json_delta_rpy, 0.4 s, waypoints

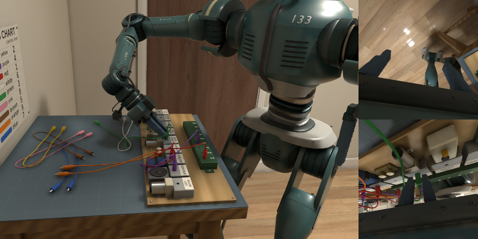R 272 -236 57, -43 57 -70, -79 -61 -1, 17. L 379 334 227, 0 0 -100, 0 -100 0, 110. Base. Camera 862 368 444, -68 -63 -37, -69 72 5

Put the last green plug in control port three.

{"right": {"position": {"x": 18.7, "y": -33.8, "z": 50.8}, "rotation": {"roll": -2.5, "pitch": 0.1, "yaw": -0.6}}, "left": {"position": {"x": -0.3, "y": -0.2, "z": 0.1}}, "base": {"forward": 0.1, "left": 0.0, "turn_left": 0.0}}
